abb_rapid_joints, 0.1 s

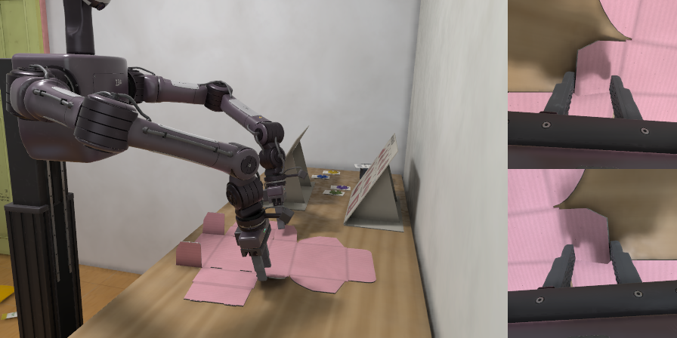R joints 83 33 -104 79 -56 -4 138, 586 -136 39, 20 18 -96, -4 -98 -19, 42. L joints 84 38 -106 80 -54 -1 135, 587 182 38, 20 -17 -96, 4 -98 18, 41. Torso joints 743. Base. Camera 737 -1063 503, -19 96 -23, 98 19 2
T_ROB_R: MoveAbsJ [83.1,33.0,-104.3,78.9,-55.5,-3.7,138.5], vmax, fine, tool0;
T_ROB_R: g_MoveTo 41.6;
T_ROB_L: MoveAbsJ [84.0,38.5,-105.9,79.7,-54.3,-1.5,134.7], vmax, fine, tool0;
T_ROB_L: g_MoveTo 41.4;
Set_torso [742.9];
Set_base [0.0,0.0,0.0];

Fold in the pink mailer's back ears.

T_ROB_R: MoveAbsJ [82.8,32.9,-104.1,78.7,-54.9,-3.0,138.3], vmax, fine, tool0;
T_ROB_R: g_MoveTo 40.3;
T_ROB_L: MoveAbsJ [83.8,38.3,-105.7,79.7,-53.7,-1.0,134.7], vmax, fine, tool0;
T_ROB_L: g_MoveTo 40.1;
Set_base [0.1,0.1,0.0];
